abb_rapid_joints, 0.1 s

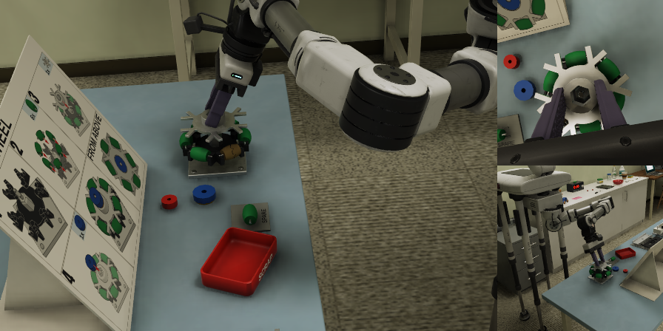R joints -53 104 79 126 97 84 -76, 700 -84 98, 43 0 -90, 0 -100 0, 35. Torso joints 494. Base. Camera 644 1114 810, 0 -82 -57, -100 4 -6
MoveAbsJ [-52.6,104.2,79.3,126.1,96.8,83.7,-76.4], vmax, fine, tool0;
g_MoveTo 34.8;
Set_torso [494.0];
Set_base [0.0,0.0,0.0];

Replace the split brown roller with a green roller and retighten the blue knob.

MoveAbsJ [-50.4,106.5,76.3,124.3,93.3,85.6,-77.0], vmax, fine, tool0;
g_MoveTo 24.9;
Set_base [0.1,0.0,0.0];
